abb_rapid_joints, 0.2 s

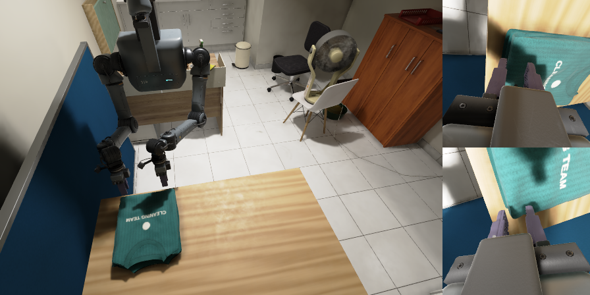R joints 19 -6 8 96 -39 -98 -63, 570 -214 902, 31 1 -95, 95 6 31, 31. L joints 27 -6 -34 85 -9 -97 135, 556 -17 902, 31 2 -95, 95 5 31, 32. Torso joints 448. Base. Camera 1195 156 1838, -66 12 -75, 17 98 1
T_ROB_R: MoveAbsJ [18.9,-6.0,8.2,96.4,-39.0,-98.4,-62.7], vmax, fine, tool0;
T_ROB_R: g_MoveTo 31.5;
T_ROB_L: MoveAbsJ [27.2,-6.3,-33.6,84.8,-8.6,-96.8,135.5], vmax, fine, tool0;
T_ROB_L: g_MoveTo 31.7;
Set_torso [447.6];
Set_base [0.0,0.0,0.0];

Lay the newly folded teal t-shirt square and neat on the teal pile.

T_ROB_R: MoveAbsJ [20.0,-5.2,7.5,95.0,-38.7,-97.5,-62.2], vmax, fine, tool0;
T_ROB_R: g_MoveTo 26.5;
T_ROB_L: MoveAbsJ [27.5,-6.0,-32.4,84.5,-8.8,-96.1,134.4], vmax, fine, tool0;
T_ROB_L: g_MoveTo 26.7;
